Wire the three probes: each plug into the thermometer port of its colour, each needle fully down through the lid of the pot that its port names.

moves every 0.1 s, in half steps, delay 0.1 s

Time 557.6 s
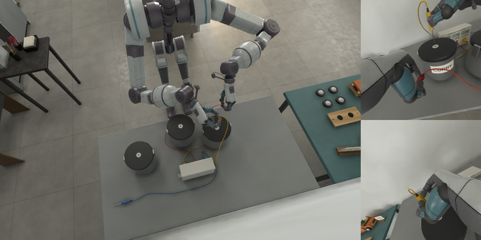C565 R542762369592536488488497401001t524542633i527572635m509555579e409808447 L555795409481597485463507593001t524458633i527427635m509444578e634752528

R500518500
R500512498
R500514500
R500510500
R500508502
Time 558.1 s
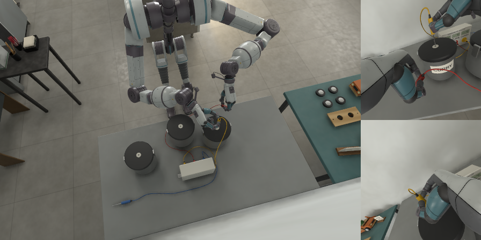C565 R541766369593536487488496401001t524542633i527572635m509555579e407809449 L555795409481597485463507593001t524458633i527427635m509444578e634752528

hold
hold
hold
R500504498
R500510498502500500500
R500522498
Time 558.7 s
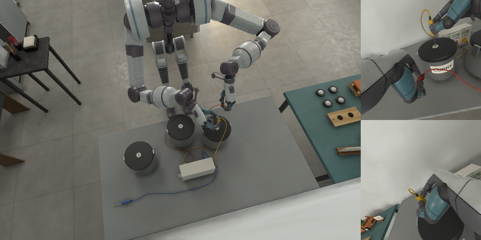C565 R541767369593536487488496401001t524542633i527572635m509555579e407810450 L555795409481597485463507593001t524458633i527427635m509444578e634752528

R500532500
R498540500
R498544500500500498500e488510519
R498548500t502513495i502488494
R498552500t501515493i503486492
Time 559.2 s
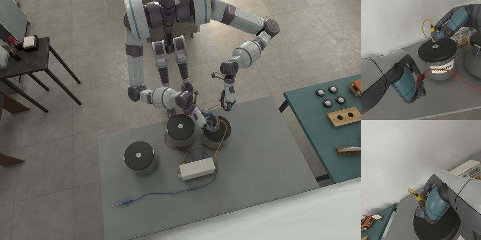C565 R541774369593535488488496401001t525542633i527572635m509555579e405812454 L555795409481597485463507593001t524458633i527427635m509444578e634752528

R500546500t501517492i504484491
R500536502t501519490i504482489
R500520502t501521489i499480487
R502514502t501523487i496478485
Ri504477485m500500499
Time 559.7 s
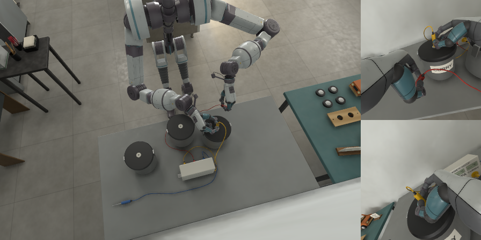C565 R541782369593535488488497401001t526543634i528573635m509555579e404814457 L555795409481597485463507593001t524458633i527427635m509444578e634752528

hold
hold
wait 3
R501508506t501518490i503481488
R501506506t500507497i501492496
R501502506t499499500i499500500
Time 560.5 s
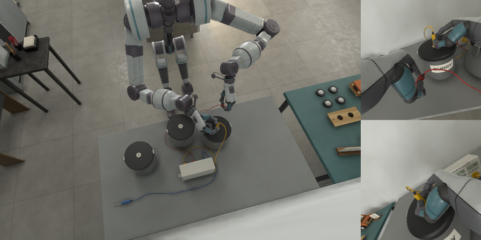C565 R541783368593535488488496401000t527543634i528573636m509555578e404814457 L555795409481597485463507593001t524458633i527427635m509444578e634752528

R501498506t499498500i499500500
R501496506
R499494504t500498500i500499499
R489492506t500497500i500500499
R475490507t500494500i499504498m500499504
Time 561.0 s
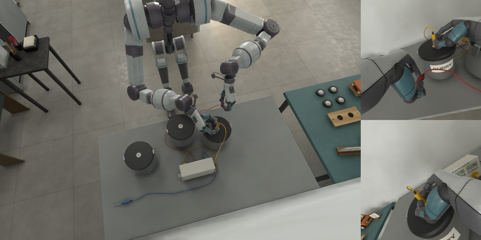C565 R540782368593535488488497401003t526542634i527576637m509555578e404814457 L555795409481597485463507593001t524458633i527427635m509444578e634752528

R459482509500500500500t499491500i499508498m500498508e459490499
R450480507t499492500i499509499m500498509
R456480503t499495500i499505500m500500508
R466488503t499498500m500501506
R482490502m500501504
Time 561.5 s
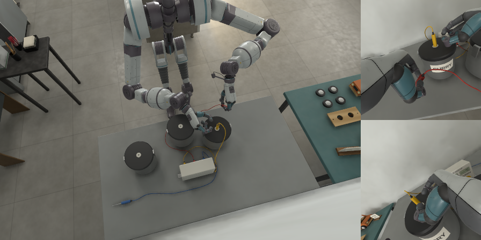C565 R531778370593535488488497401017t525532633i526586635m509553588e395812458 L555795409481597485463507593001t524458633i527427635m509444578e634752528

Ri500499500m500501503
hold
hold
hold
R490498494501500504500t500503500i500497500
R477492487501500506500t500502500i500499500
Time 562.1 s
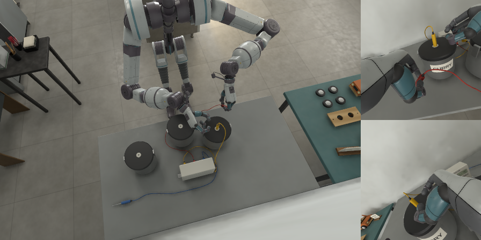C565 R529777370593535488488497401018t524531633i525585635m509555593e393811458 L555795409481597485463507593001t524458633i527427635m509444578e634752528

R453482473501498512500t501506498i501495498m500500497
R434476461500498518500t500501500i500498500m500499500e433444447
R415470449499498525500t500501500i500498500m500499500e418426434 Li501505497
R408472442502498526500t500505498i501494498m500500497e414416435
R404474437502496530500t500498500i500501501m500500501
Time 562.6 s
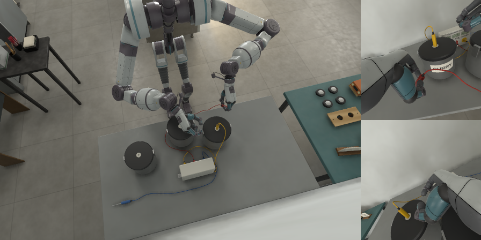C565 R514772362587548489490495401011t525535633i526580634m509554592e381802448 L555795409481597485463507593001t524458633i527427635m509444578e634752528

R406476432501496533500t500498501
R407484430501496534500
R409490428502496536500
R410490425502496536500e456416458
R410490425500498537500e463420463
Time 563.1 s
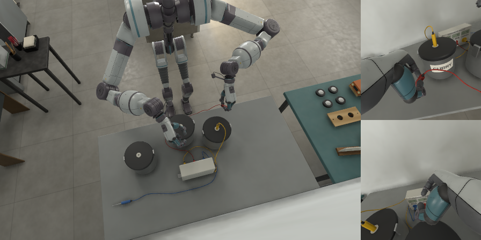C565 R490769345570571492495494400013t524535633i526582635m509554593e364780435 L555795409481597485463507593001t524458633i527427635m509444578e634752528

R410490425499498535500e472428467
R411494427502498536500e481436469 L498500500
R412496425502496536500e489440470 L490494500499498504500
R416498424500496537500e496446470 L477486499496498509500
R418504422499496535500e504452471 L456474497493498516500e496508489
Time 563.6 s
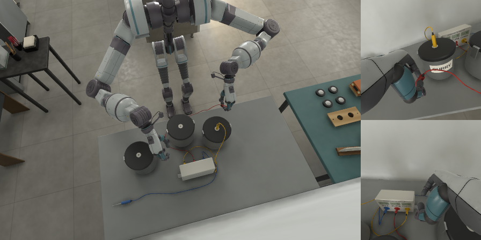C565 R467768327546589494499494400013t524535633i526582635m509554593e358763427 L554794409479597484462507592001t524458633i527427635m509444578e634752528

R420510421499498535500e508456472 L438462495491498524500e492514483
R419512419499498535500 L421450493490496531500e487524476
R420514421500498537500 L412444490489496533500e481536469
R420514421500498537500 L411440485489496533500e475542460
R421514421499498535500 L414436480489496533500t501494498i501506497e469546453
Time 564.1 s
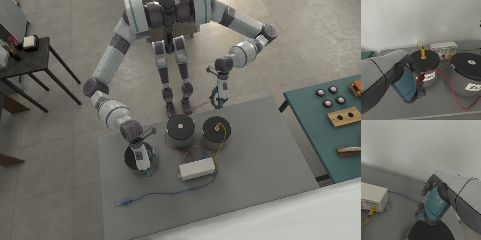C565 R446771307517598496504495400013t524535633i526582635m509554593e360751420 L535783407459588476458505591001t524458633i527427635m509444578e631757523

R423518420499498535500 L416434473488496531500t501495499i501505498e463548444
R424524424499498535500 L418434469488496531500t501494498i501506497e457550436
R427534430499498531500 L418438462490498529500t501493497i501507496e452548431
R431544435498498527500 L422446460491498526500t501492496i501509495e447548427
R434554441499498525500 L427456454492498520500t502491496i502510495e443544426
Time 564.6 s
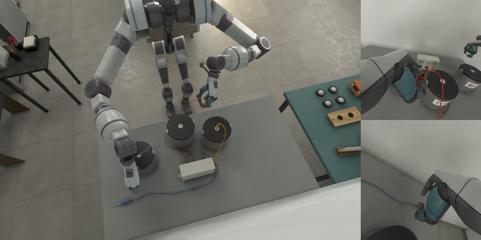C565 R427776290492600497507497400013t524535633i526582635m509554593e367744412 L515768400440573468455502589001t524457633i527427635m509444578e621769508

R437562446499498523500 L432468449493498516500t502489495i502511494e439542427
R439562446498498521500 L436478442495498513500e437534428
R440564450498498521500 L440486439496498511500t501492497i501508496e438530432
R448566456498498519500 L442490441496498509500t501494498i501507497e439526437
R457564464497498515500 L447492444495498507500t501493497i501508496e443522445
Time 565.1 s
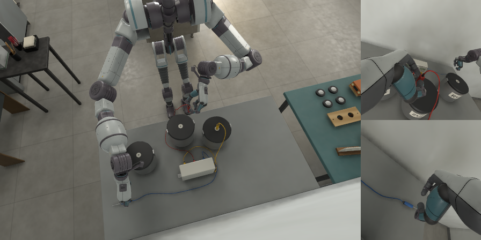C565 R410791276473596497509500400013t525535633i526582635m509554593e376743408 L498760387431563464453500588001t524457633i527427635m509444578e607778489

R468564474 L456502450497498507500t502491496i502509495
R478564484497500505500 L466510458t502490496i502510495
R484558491 L478516466498500502500t501489495i502511494
R489550496 L484518475t501490496i502510495
R493534497 L492518483t502491496i502509495
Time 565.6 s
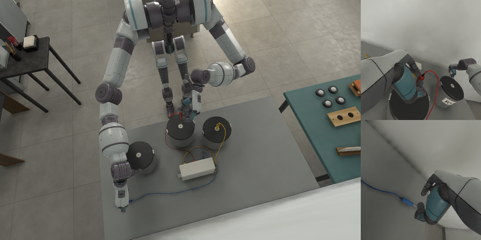C565 R401807269466594496509500400013t525535633i526582635m509554593e384746407 L487761374429559462453499588001t524457633i527427635m509444578e595783479

R498522498 L496512491t501495498i501506497
L499506496t501496498i501505497
R498504500
hold
hold
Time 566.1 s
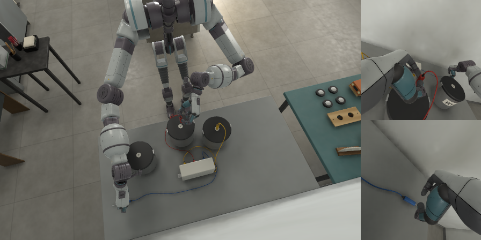C565 R400811269466594496510499400013t525535633i526582635m509554593e385748407 L486763372429559462453499588001t524458633i527427635m509444578e593784479

hold
hold
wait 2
L495502503t501493497i501507496m500500501
L491508506502500502500t501490496i501509495
L490516508i501510495
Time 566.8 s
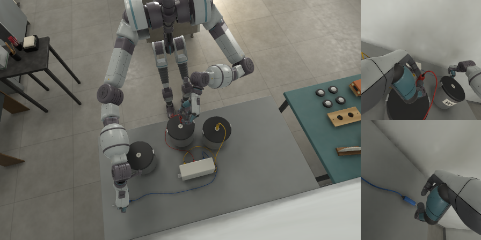C565 R400811269466594496510499400013t525535633i526582635m509554593e385748407 L486763372429559462453499588001t524458633i527427635m509444578e593784479

L491520508502500502500
L495522505m500500499e500508510
L498520500e502506510
L502518500e502506510
L500516500e502506508
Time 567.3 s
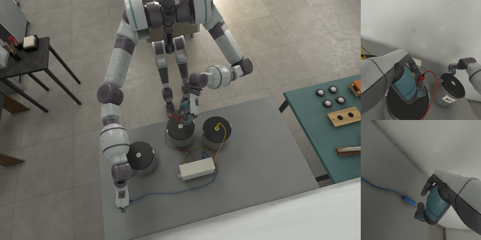C565 R400811269466594496509499400013t525535633i526582635m509554593e385748407 L484767374428559463453498588001t524457633i527427635m509444578e592787481

L500512500
L500508500
R500500500
hold
hold
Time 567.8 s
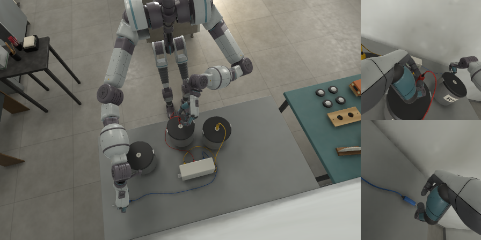C565 R400811269466594496509499400013t525535633i526582635m509554593e385748407 L484770374428559463453497588001t524457633i527427635m509444578e593788482

hold
hold
Re495486497
Re490474494
Re488468492
Re490470494
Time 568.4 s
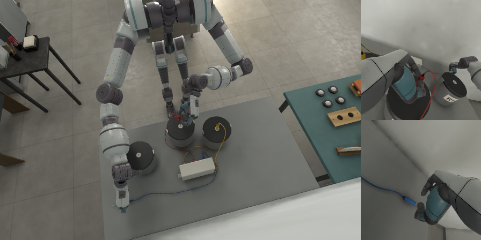C565 R400812269466594496509499400013t525535633i526582635m509554593e384746406 L484770374428559463453498588001t524457633i527427635m509444578e592788482

Re492468493
Re494468493
R498498500e494468493
Re496470493
Re498468492
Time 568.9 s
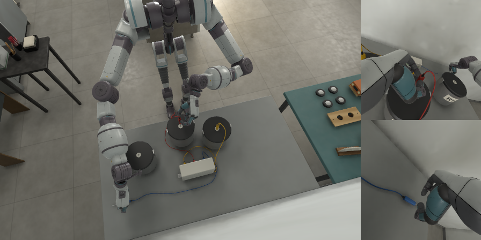C565 R401812269466594496510499400013t525535633i526582635m509554593e382738405 L484770374428559463453497588001t524457633i527427635m509444578e592788482

Re501472494
hold
hold
R500500500
hold
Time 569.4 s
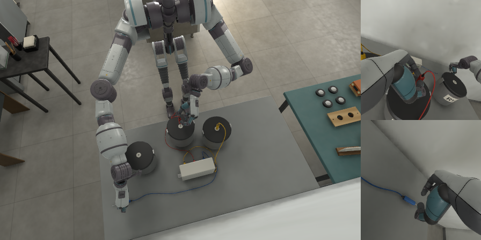C565 R400811269466594496510499400013t525535633i526582635m509554593e382733403 L484770374428559463453498588001t524457633i527427635m509444578e592788482

hold
R502512498
R503528497
R505550497500502500500
R505562495
R507564496
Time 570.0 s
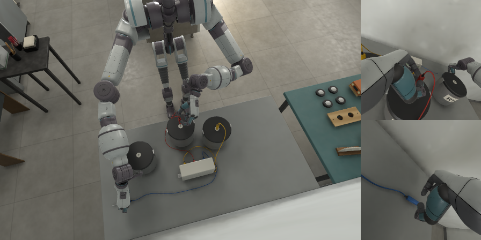C565 R401818268466594497509499400013t525535633i526582635m509554593e385736403 L484770374428559463453498588001t524457633i527427635m509444578e592788482

R503554497
R502540500
R500530500
R500520500
R498518500
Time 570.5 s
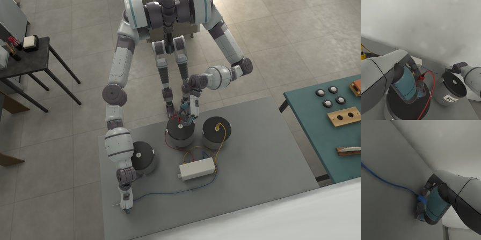C565 R402828268466594496509499400013t525535633i526581635m509554593e394743403 L484770374428559463453498588001t524457633i527427635m509444578e592788482

hold
hold
hold
Ri500501502 Lt503490496
R500516502t500500501
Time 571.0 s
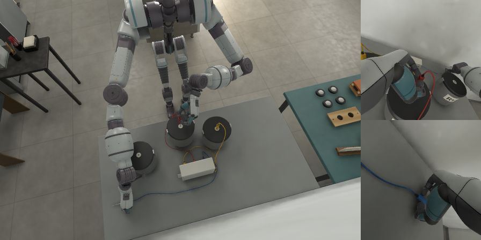C565 R402829268467594496508498400012t524535633i526581634m509554593e395743403 L484770374428559463453498588001t523457633i527427635m509444578e592788482

hold
Ri500501503 Lt503487495i502512494
L499502496t503484492i503515491
L499504496t504482491i504518490
Ri499501503 L499514496502500500500t504480489i504520488
L499526496t504482491i504518490
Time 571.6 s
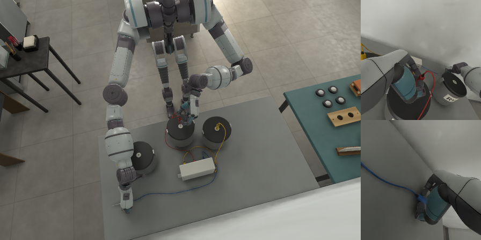C565 R402829268467594495508498400012t524535633i526581634m509554593e395743403 L484770374428559463453498588001t524457633i527427635m509444578e592788482

L499538496t504479489i504520488
Ri499502504 L499546496t505477487i505521486
L501550496e500514520
Ri499503503 L501554496t504478488i504522486e500514520
L499554496e498516521
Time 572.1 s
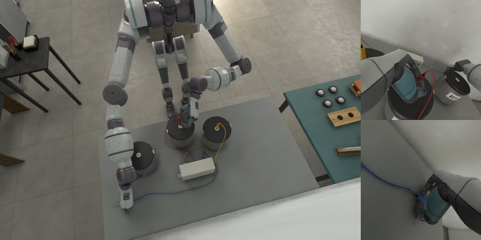C565 R402828268467594495508498400012t524535634i526581636m509554593e395743403 L484778374428559463453498588001t526457633i527427635m509444578e592791486

L497546497e496514517
L499532496
hold
hold
hold
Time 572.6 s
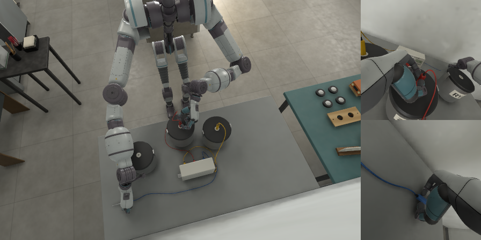C565 R402828268467594495509498400012t524535634i526581635m509554593e395743403 L484784374428559463453498588001t527457633i528427635m509444578e592792489

Ri499503503
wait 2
Rt500503500i500497501 Lt500488495i501512494
Rt500505499i501495500 Lt500501500i500501500
L500518498i500499500
Ri500495501
Lt500501500i500499500
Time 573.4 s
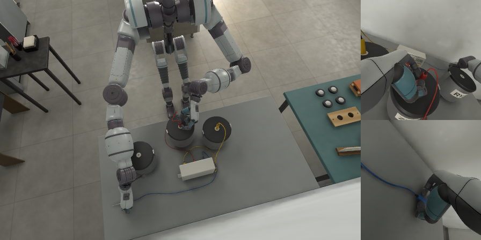C565 R402829267467594495508498400007t524539633i526578634m509554593e395743403 L485786374428559463453497588001t528457633i528426636m509444578e592793489

Ri500497502 Lt500502500i500499500
Rt500502500i500497501 Lt500506500i500495500m500500501
Ri500496501 Lt498509500i498490499m500501507
Rt500503500 Lt497509500i497490499m500502509
Rt500501499i500499500m500500499 Li498494500m500502509
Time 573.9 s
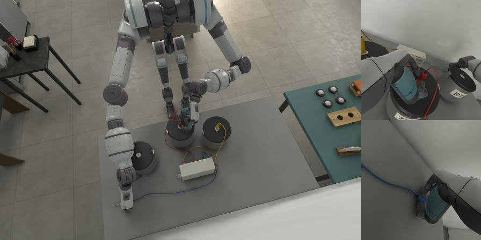C565 R402829267467594495508498400003t524541633i527574634m509554593e395743402 L484786374428559463453497588010t527463633i528420635m509445580e592793489

Rt501507497i501495498m500500497 Li499499500m500500507
Rt502512494i502490495m500499496 Lm500499505
R498514502i502489496m500500496
R498510502t501511496i502488496m500500496 L500498498
R498500502m500500496 L500496500m500500501
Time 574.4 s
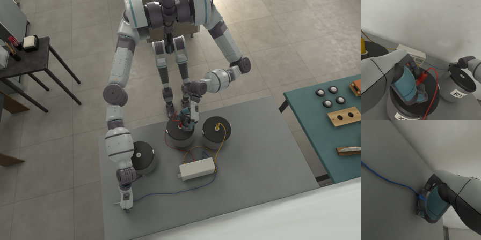C565 R402829267467594496508498400000t525543632i527574633m509553590e395743403 L484786374428559463453497588018t524469633i526415635m509446592e592793489

R498488502t501512495m500500496 L500494500
R498470502t501513494i502487494m500500496e473474500 L505494503
R500446502500502500500t502509496i502490495m500500496 L513492505
R503428505499502496500t501507497i501492496m500500496 L528490514
R510418506499502494500t501505498i501494497 L540486522
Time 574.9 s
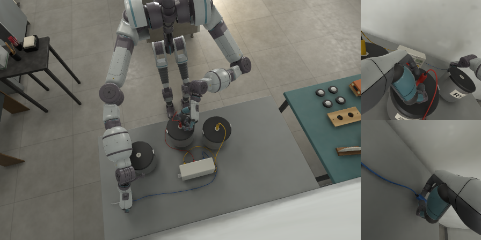C565 R402825267466594496509499400000t524543632i527573635m509554583e390739402 L485784374428559463453497588018t524469633i526415635m509446593e593792489

R514412509500504490500t501506498m500501498 L550476530e548474531
R523412511499506484500t501507497i501492496m500502498 L556468533e556464533
R529422518497506476500t501506498i501494497 L557456539e559458534
R538430524494508471500t501507497i501492496 L552446542
R544438531493510467500t502509497i502491496e438478524 L547438547
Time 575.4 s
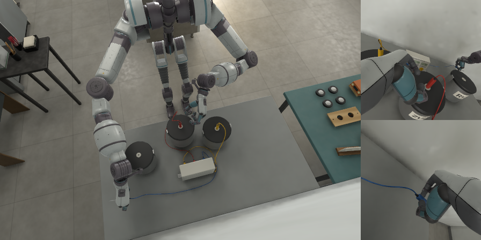C565 R407801270476597495504496400001t524543632i527573635m509556579e376729405 L498777382428559463452497588018t524469633i526415635m509446593e605786497

R548442533494512462500t502510496i502489495e442484525 L545434548
R550444534493512460500t502512495i503488494e444488526 L542434544
R550448534493512460500t502513494i503487493 L537442539
R548450535492512461500i502487493 L529452531
R544454535492510461500t502514494i501486492 L519470522
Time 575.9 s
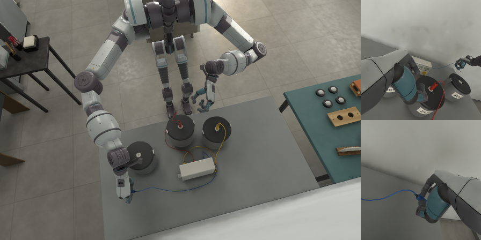C565 R420786278506599489492489401001t524543633i529573635m509556578e362725411 L509761393428559463452497588018t524469633i526415635m509446593e617774504

R543460538492510463500 L509484512
R537464537494512462500
R535468537493512460500 L500500500
R531470538492510461500e456512534
R531472540492510461500e458512534
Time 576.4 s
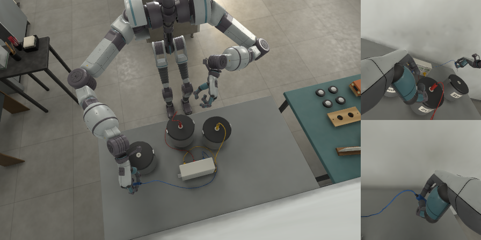C565 R430775286533593481480487403001t524543633i527573635m509556578e350728419 L511756396428559463453497588018t524469633i526415635m509446593e620771506

R529470541492512461500 L500500500
R530474543492512461500
R530474543492510461500
R524478544492510463500
R517480550492510463500
